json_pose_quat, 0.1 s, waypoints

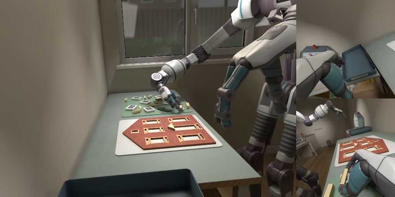R 448 -298 33, -59 39 -71, 54 84 1, 37, tips 21 18 153, 21 96 154, 9 54 84. L 673 483 282, 0 0 -100, -100 0 0, 119, tips 21 13 152, 30 -130 154, 6 -130 154. Base. Camera 977 780 418, -28 -92 -26, -95 30 -5
{"right": {"position": [0.448, -0.298, 0.033], "rotation": [0.364, -0.258, -0.888, -0.113], "gripper": 0.037, "thumb": [0.021, 0.018, 0.153], "index": [0.021, 0.096, 0.154], "middle": [0.009, 0.054, 0.084]}, "left": {"position": [0.673, 0.483, 0.282], "rotation": [0.000, -0.707, 0.707, 0.000], "gripper": 0.119, "thumb": [0.021, 0.013, 0.152], "index": [0.030, -0.130, 0.154], "middle": [0.006, -0.130, 0.154]}, "base": [0.000, 0.000, 0.000]}

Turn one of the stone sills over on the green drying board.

{"right": {"position": [0.447, -0.301, 0.042], "rotation": [0.363, -0.260, -0.887, -0.118], "gripper": 0.022, "thumb": [0.022, 0.022, 0.153], "index": [0.022, 0.092, 0.154]}, "left": {"position": [0.673, 0.483, 0.281]}}
